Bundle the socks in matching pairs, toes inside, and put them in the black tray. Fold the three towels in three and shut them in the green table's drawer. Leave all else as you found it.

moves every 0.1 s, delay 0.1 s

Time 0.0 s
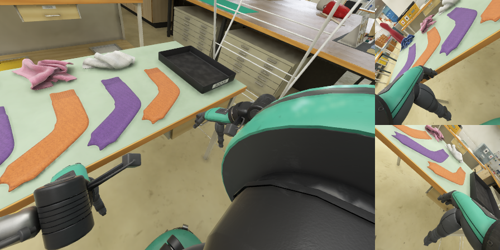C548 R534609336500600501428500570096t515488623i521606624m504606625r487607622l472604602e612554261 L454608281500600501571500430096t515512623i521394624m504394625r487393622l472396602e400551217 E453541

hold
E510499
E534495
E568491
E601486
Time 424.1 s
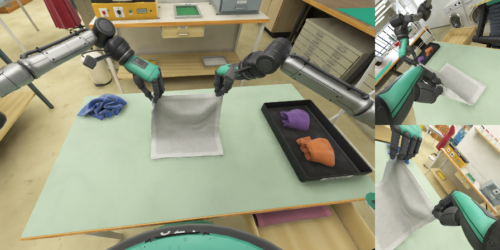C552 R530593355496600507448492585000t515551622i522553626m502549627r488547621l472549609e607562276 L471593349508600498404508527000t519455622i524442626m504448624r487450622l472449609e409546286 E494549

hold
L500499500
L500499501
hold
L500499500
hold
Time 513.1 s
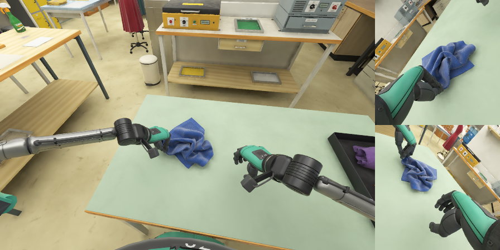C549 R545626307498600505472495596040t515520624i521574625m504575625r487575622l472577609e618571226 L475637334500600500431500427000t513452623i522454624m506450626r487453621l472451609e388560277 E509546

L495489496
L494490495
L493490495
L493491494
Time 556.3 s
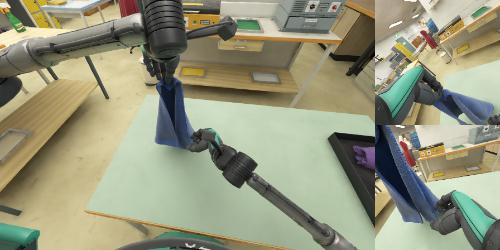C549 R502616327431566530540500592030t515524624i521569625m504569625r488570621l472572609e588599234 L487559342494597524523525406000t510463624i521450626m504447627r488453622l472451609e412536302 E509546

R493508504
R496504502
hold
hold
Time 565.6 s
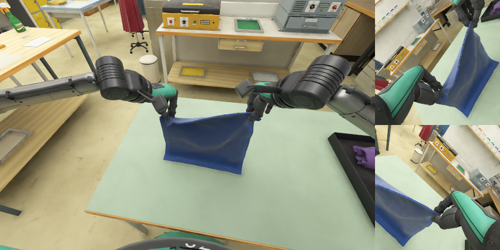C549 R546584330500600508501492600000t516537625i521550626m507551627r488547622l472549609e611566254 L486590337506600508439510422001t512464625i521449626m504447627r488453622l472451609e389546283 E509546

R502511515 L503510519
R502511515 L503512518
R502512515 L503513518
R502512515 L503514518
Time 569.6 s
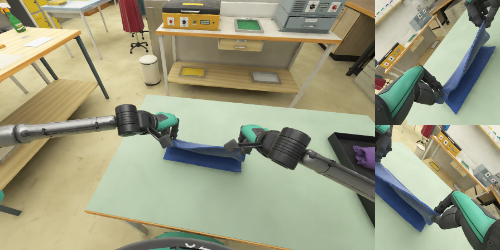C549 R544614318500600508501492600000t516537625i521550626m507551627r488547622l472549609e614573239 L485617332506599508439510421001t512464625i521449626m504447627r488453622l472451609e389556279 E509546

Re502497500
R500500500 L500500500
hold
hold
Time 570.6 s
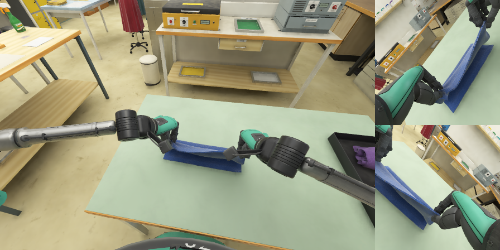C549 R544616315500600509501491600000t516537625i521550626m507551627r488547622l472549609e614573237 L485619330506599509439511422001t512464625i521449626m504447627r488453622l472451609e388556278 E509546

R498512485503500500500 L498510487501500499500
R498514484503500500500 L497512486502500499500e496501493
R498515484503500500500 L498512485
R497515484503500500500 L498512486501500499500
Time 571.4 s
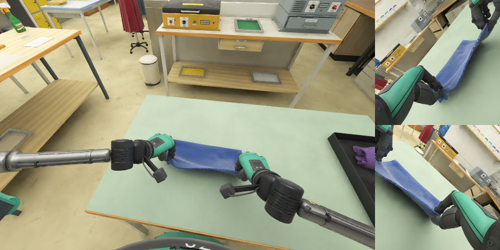C549 R542628303500598518501482598000t516537625i521550626m507551627r488547622l472549609e616575227 L483629319510599513440517422001t512463625i521448626m504447627r488453622l472451609e385559271 E509546

R498515484506500500500 L497512486502500499500
R498515484506499500500 L497513486502500499500
R498514485505499500500 L498512487502500499500
R498512486505500500500 L498512489
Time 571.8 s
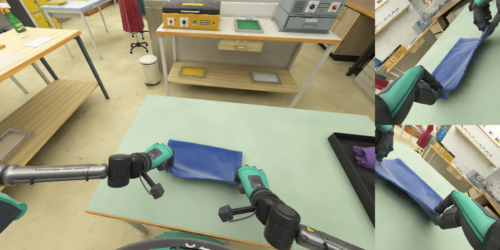C549 R541634297500597526501474597000t516538625i521550626m507551627r488547622l472549609e615576221 L482634313512598516440520422001t512463625i521448626m504447627r488453622l472451609e384561268 E509546

R498510489505500500500 L499510491501500499500
R498509492504500500500 L499508493501500499500
hold
hold
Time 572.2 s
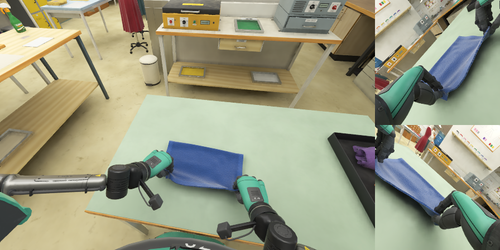C549 R540638293500595531501469595000t516538625i521550626m507551627r488547622l472549609e614577218 L482638311513598517440522423001t512463625i521448626m504447627r488453622l472451609e384563266 E509546

L500500500
R500500500
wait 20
Rt504537480i498479490m498488493r500502500l500502501 Lt507462481i498523489m501512493r500498500l500499500
R500500499t501520491i499494497m498499497r499508500l498508501 L499500499t505480492i499508496m500501497r499490501l497491501
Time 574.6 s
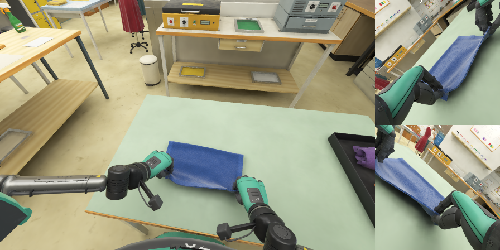C549 R540638293500595531501469595000t516538625i521550626m507551627r488547622l472549609e614577218 L482638310513598517440522423001t512463625i521448626m504447627r488453622l472451609e384563266 E509546

R500500498t500496499i500514501m499510498r499518501l499517501 L498500498t503504499i500489500m500488500r499480500l498483501
R500499497499500500500t499484500i500518501m501517500r500520500l500518500 L498500498t503515500i500483499m501484499r499479500l500481500
R500499497498500500500t499481500i500519499m500515499 L498499497t503518501i500482499m501485499r501486499l502485499
R500498497496500500500t499486500i500511498m500513500r501509499l501508499 L499498497499500500500t501513500i500488499r501493500
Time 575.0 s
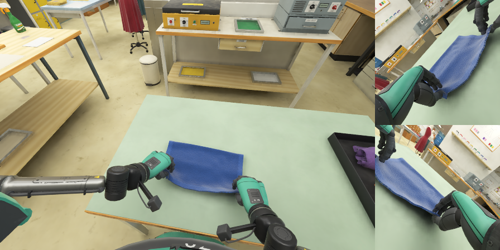C549 R540638292500595530501470595018t515530624i521564627m504562625r487565622l471567610e615577218 L481638310513598517440522423021t515470624i521436626m504434626r486433622l471433610e383562266 E509546

R501497497494500500500t500496500i500504499m500507500l501505499 L498497497498500501500t500504500i500496500m500497500r501497500l501496500
R501496497492500500500m500503501r500502500l501504500 L498496497498500502500
R500493498491500500500 L498493496497500503500t500499500i500501500
R500489498490500500500i500499500e503495511 L498489496496500503500
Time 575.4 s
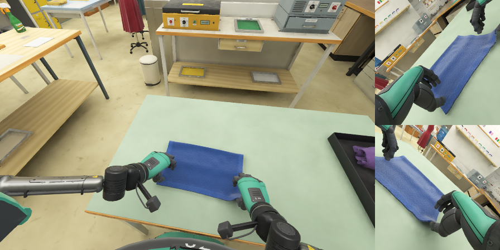C549 R540637291500598522501478598034t515522624i521572625m504571625r488571622l473573609e616575220 L480637308511598515440519422035t515478624i521428625m504429625r488429622l472427609e382561266 E509546

R500486501489500500500 L499486498495500503500
R500485504489500500500 L500485500495500504500
R501486508490500500500 L502484503495500504500
R501488509491500500500 L502487505496500504500
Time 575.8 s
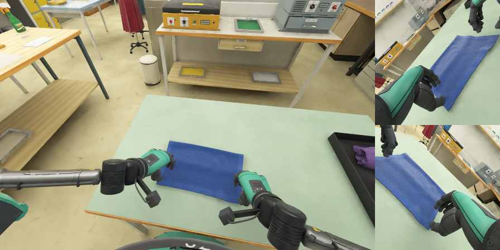C549 R540631291500600507501493600034t515522624i521571625m504571625r488571622l473574609e616574225 L480631307506599508439510421034t515478624i521429625m504429625r488428622l472427610e382558267 E509546

R501493506494500500500 L502492503497500502500
R500497502
hold
hold
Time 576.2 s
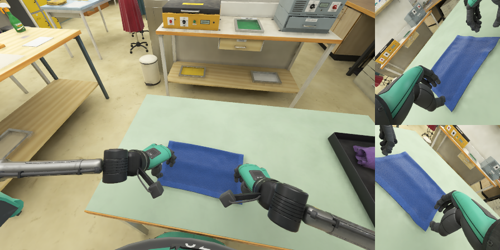C549 R540629293500600500501500600034t515522624i521571625m504571625r488571622l473574609e616574227 L480628308504600505439506421034t515478624i521429625m504429625r488428622l472427610e383557269 E509546

hold
R501499509 L502499509499498500500
R501499519499501500500 L505499518499496501500e508502513
R501499528499502500500 L507498527498495502500
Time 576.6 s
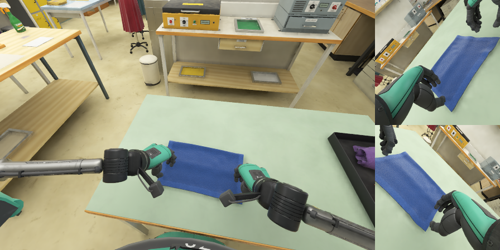C549 R541629295500600500501500600034t515522624i521571625m504571625r488571622l473574609e615575229 L481628311504600504440505420034t515478624i521429625m504429625r488428622l472427610e384558271 E509546

R502499533499503500500 L507499532498493502500
R502499537499503500500 L508499537497492502500
R502499541498503500500 L509499540497491502500
R502502543498503500500e486508527 L510502541497490502500
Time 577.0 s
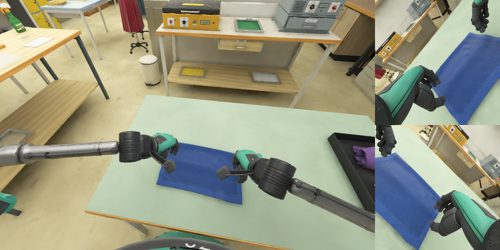C549 R541629309500600498505502600034t515522624i521571625m504571625r488571622l473574609e610579238 L484628324500600500449500414034t515478624i521429625m504429625r488428622l472427610e392562280 E509546

R502506542498504500500e485507526 L509507540497490502500
R501510538499504500500e484507522 L508511537497491501500
R501513532499504500500 L506514532498493501500
R502515523 L504516522499495501500
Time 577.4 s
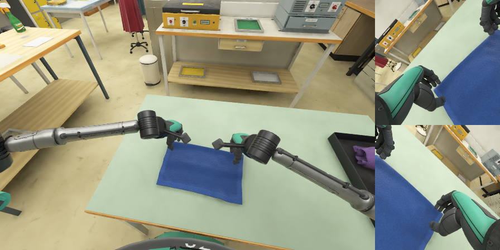C549 R542632325500600494510506599034t515522624i521571625m504571625r488571622l473574609e603582247 L488632340498600495461495408034t515478624i521429625m504429625r488428622l472427610e402566287 E509546

R502514515500502500500 L503514514500497501500
R501509507 L501509507
hold
hold
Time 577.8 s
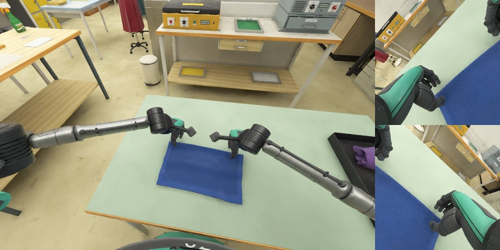C549 R543637331500600493513507599034t515522624i521571625m504571625r488571622l473574609e601583249 L489637345497600494464493407034t515478624i521429625m504429625r488428622l472427610e405568289 E509546

hold
hold
R500504499 L500504500
R500508498 L501508500
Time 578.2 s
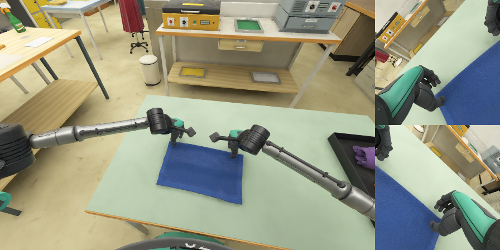C549 R543637331500600494513506599034t515522624i521571625m504571625r488571622l473574609e601583249 L489637345497600494464494407034t515478624i521429625m504429625r488428622l472427610e405568289 E509546

R500511498 L501511499e503502501
R500512499 L501511499e502502501
R500511500 L500510500e502503500
R500508500 L500509500e502503499
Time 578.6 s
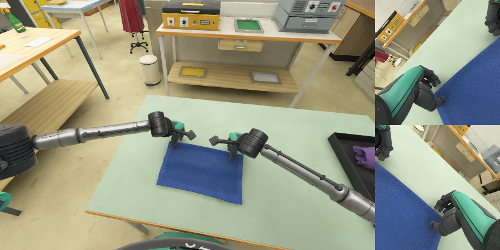C549 R543641331500600493513507599034t515522624i521571625m504571625r488571622l473574609e600585248 L489641345497600494464494407034t515478624i521429625m504429625r488428622l472427610e406569289 E509546

R499505500 L500506500
R499503500
R500502500
L500501500
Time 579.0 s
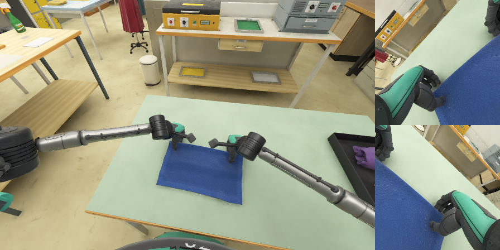C549 R542644331500600494513506599033t515522624i521571625m504571625r488571622l473574609e600585248 L489643345497600494464494407034t515477624i521429625m504429625r488428622l472427610e407570289 E509546

hold
Rt501501500
Rt500503500i500498500m500497500r500497500l500498500 Lt500498501i500502501m500503500r500503500l500502500
Rt500505500i500495500m500495500r500495500l500496500 Lt500496500i500504500m500505500r500506500l500504500
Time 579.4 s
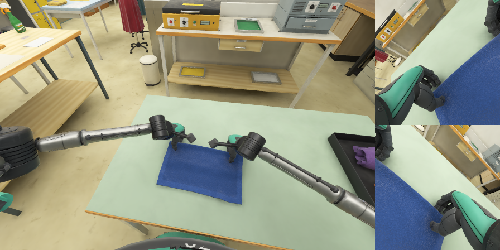C549 R543644331500600493513507599033t515523624i521570625m504570625r488571622l473573609e600585248 L489644345497600494464494407033t515477624i521429625m504430625r488429622l472427610e407570289 E509546

Rm500495500r500495500l500496500 L500500500499500500500t500496500i500505500m500505500l500504500
R500500501499500501500t500505500i500495500m500495500r500495500l500495500 Lt500494500i500506500m500505500r500506500l500505500
Rt500505500i500495500m500495500r500495500l500495500 L500500501499500500500i500505500m500505500r500506500l500505500
R500500501498500500500i500495500m500495500r500495500l500495500 L500501501499500501500t500495500i500505500m500505500r500506500l500506500
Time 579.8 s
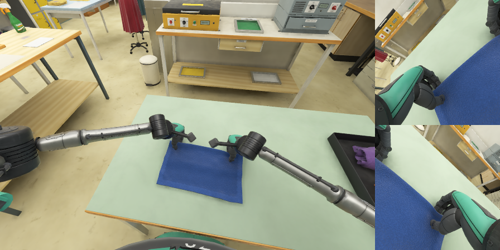C549 R543644331499600492513508599022t515527625i521564625m504564626r488564622l473567609e600585249 L489643345497600493464492407022t515473625i521436626m504436625r488437622l472433610e407570289 E509546

Rt500505500i500495500m500494500r500495500l500494500 L500501501499500501500t500494500i500506500m500505500r500506500l500506500
R500501500498500500500t500506500i500495500m500494500r500495500l500494500 L500501500498500501500t500494500i500505500m500505500r500506500l500506500
R500501500t500506500i500494500m500494500r500495500l500494500 Lt500494500i500506500m500506500r500506500l500506500
R500500501498500501500t500507499i500494499m500494499r500495500l500494500 L500501501498500501500t500492499i500506499m500506499r500506500l500506500
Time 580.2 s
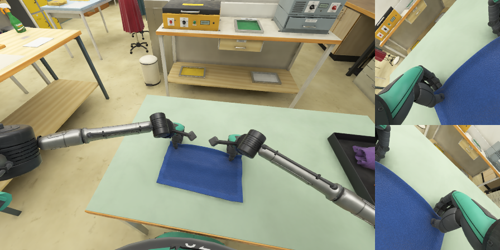C549 R543644331499599490513510599013t514531625i521559626m504557626r487558622l473560610e599585249 L489643345496599491464490407012t515469625i521442626m504442626r488444622l472441610e408569290 E509546

R501501501497500501500t501508499i500493499m500494499r500495500l500494500 L500501501497500501500t500492499i500507499m500506499r500506499l500506500
R501501501496500500500t501508499i500494499m500494499r500495500l500494500 L500501501496500501500t500492499i500506500m500506500r500506499l501506500
R500501501496500500500i500495500m500494500r500494500l500494500 L500501501496500501500t500497499i500505500r500505500l501506499
R500500501497500500500t500502499i500494499m500494499r500494500l500494500 Li500508498m500506500
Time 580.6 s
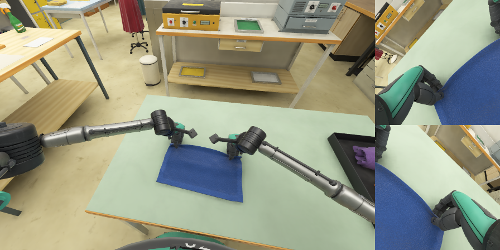C549 R543644331498599485513515598005t514534625i521555626m504552626r487551622l472553610e599585251 L489643345495599486464485408004t515466625i521446627m504448626r488451622l473449610e409569291 E509546

R500500500i500493499m500494499 L500501500t501488497m500503498
Rt501506499i500495499m500498499 Lt503472490i499514494m501506496l500501500
Rt502521493i499491496m500496497 Lt505459481i497521490m501509494
Rt504536485i498484492m501492495 Lt506457476i497523488m501512493
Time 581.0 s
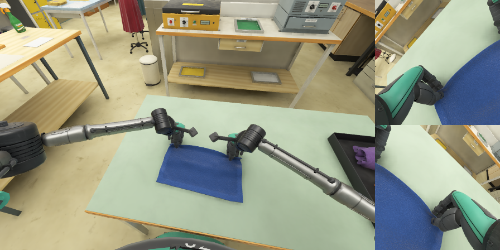C549 R543644331498599484513516598002t514534625i522551626m504550626r487547622l472549610e598585251 L489643345494599485464484408001t515464625i523448626m505448626r488453622l473451609e410569291 E509546

Rt506544477i497478488m501488493
hold
Li497524488
Lt506459477
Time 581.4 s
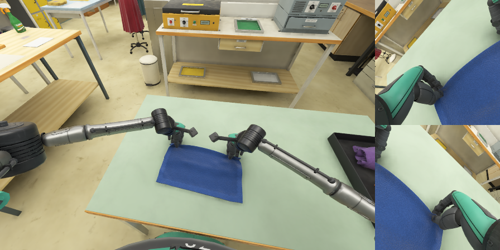C549 R543644331498599484513516598000t516538625i522552626m509551626r487547622l472548610e598585251 L489643345494599485464484408000t515463625i522448626m505448626r488453622l473451609e409569291 E509546

R500499500 L499499500
R500494500501499500500 L499494500501499500500
R500487500503499500500 L500487499502499499500
R500480499504499500500 L500480498503499499500
R501476497504499500500 L501476496504499499500
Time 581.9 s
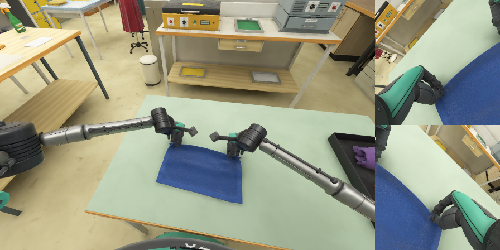C549 R543640331498599486512514598000t516538625i522552626m508551626r487547622l472548610e600584250 L489640345495599487465486407000t516463625i522448626m505448626r488453622l473451609e407568291 E509546

R503473495504499499500 L504473492504499499500
R505471492504499499500e514489496 L506471490504499499500
R507470491504499500500 L508470488503499498500e494491501
R508470490503498500500 L508471488503498499500e496491502
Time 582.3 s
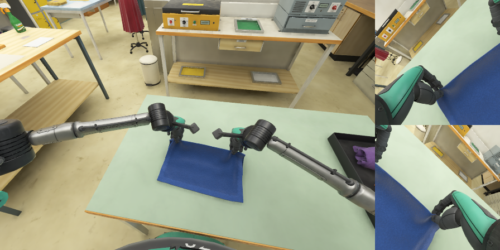C549 R544629329499600493510507599000t516538625i522552626m508551626r487547622l472548610e606579248 L491629342497600493467492406000t516463625i522448626m505448626r488453622l473451609e404565290 E509546

R509470491503498500500 L509470488503498499500
R509470493503498500500 L509471489503499499500
R509471493 L509470490502499499500
R510471494501499500500 L510471490501499500500
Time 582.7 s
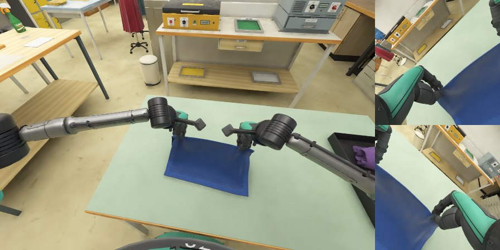C549 R548616325499600497508503600000t516538625i522552626m508551626r487547622l472548610e611574245 L494616337499600498469497405000t516463625i522447626m505448626r488453622l473451609e404562291 E509546

R511471494502499499500 L511471490501499500500
R511471494502498499500 L511470491502499500500
R511470494 L510470491e507491509
R510470495500499500500 L509470492501499500500e508490510
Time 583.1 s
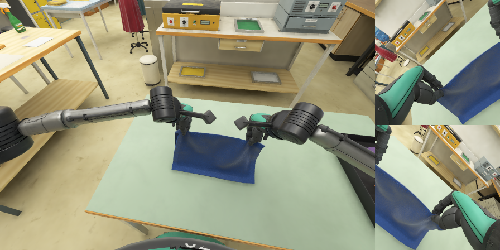C549 R552604323500600500506500600000t516538625i522552626m508551626r487547622l472548610e616568242 L498604333500600500470500405000t516463625i522447626m505448626r488453622l473451609e407560294 E509546

R508472496500499500500 L509473493500498500500e509490510
R508476497500499500500 L508475494e509493508
R507479498 L507478496
R505484498 L505483497
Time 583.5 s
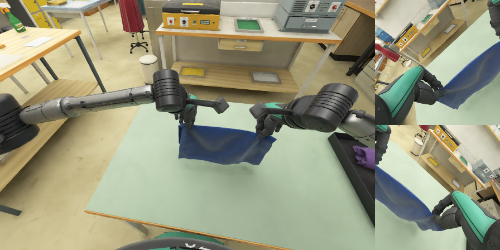C549 R556593321500600500505499600000t516538625i522552626m508551626r487547622l472548610e618563241 L502593331500600500472500404000t516463625i522447626m505448626r488453622l473451609e410556298 E509546

R502491499 L503491498
R501496499
hold
R500500500
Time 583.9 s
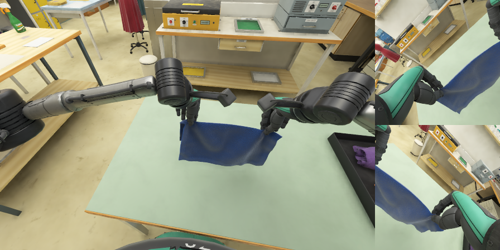C549 R557590321500600500505500600000t516538625i522552626m508551626r487547622l472548610e619562241 L503590330500600500472500404000t516463625i522447626m505448626r488453622l473451609e411556298 E509546

hold
hold
hold
hold
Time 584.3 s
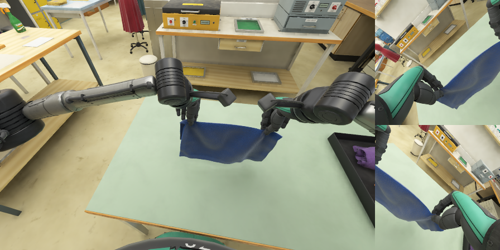C549 R557590321500600500505500600000t516538625i522552626m508551626r487547622l472548610e619562241 L503590330500600500472500404000t516463625i522447626m505448626r488453622l473451609e411556298 E509546

R500499500500499500500
hold
hold
hold
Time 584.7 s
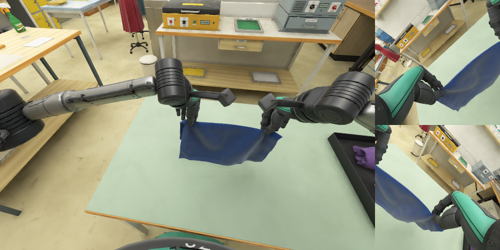C549 R557590321500600500504500600000t516538625i522552626m508551626r487547622l472548610e619562241 L503590330500600500472500404000t516463625i522447626m505448626r488453622l473451609e411556298 E509546

hold
hold
hold
hold
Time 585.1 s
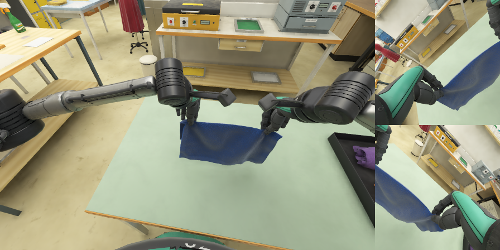C549 R557590321500600500504500600000t516538625i522552626m508551626r487547622l472548610e619562241 L503590330500600500472500404000t516463625i522447626m505448626r488453622l473451609e411556298 E509546

hold
hold
hold
hold
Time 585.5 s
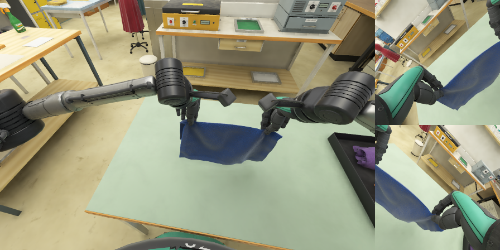C549 R557590321500600500504500600000t516538625i522552626m508551626r487547622l472548610e619562241 L503590330500600500472500404000t516463625i522447626m505448626r488453622l473451609e411556298 E509546

hold
hold
hold
hold
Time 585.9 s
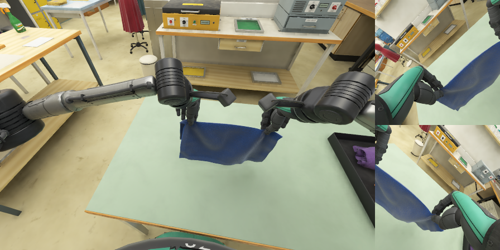C549 R557590321500600500504500600000t516538625i522552626m508551626r487547622l472548610e619562241 L503590330500600500472500404000t516463625i522447626m505448626r488453622l473451609e411556298 E509546

hold
B497499500
B489496500
B479492500
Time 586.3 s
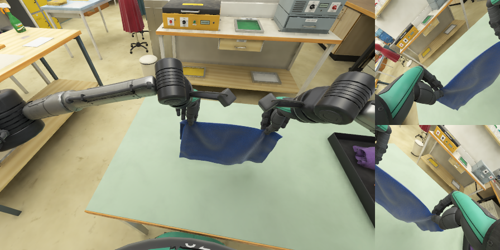C549 R557590321500600500504500600000t516538625i522552626m508551626r487547622l472548610e619562239 L503590330500600500472500404000t516463625i522447626m505448626r488453622l473451609e411556297 E509546

B470489499
R501498494 L501497494501499500500 B462486499
B454483499
B448481499
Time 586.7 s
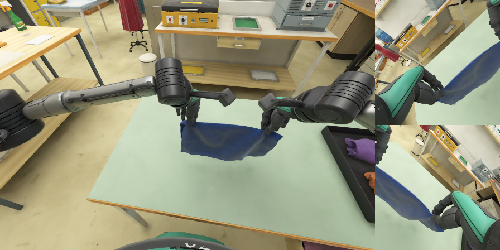C549 R557590321500600500504500600000t516538625i522552626m508551626r487547622l472548610e619562238 L503590330500600500473500404000t516463625i522447626m505448626r488453622l473451609e412556295 E509546

B443480499
B440478499
B438477498
B438477498
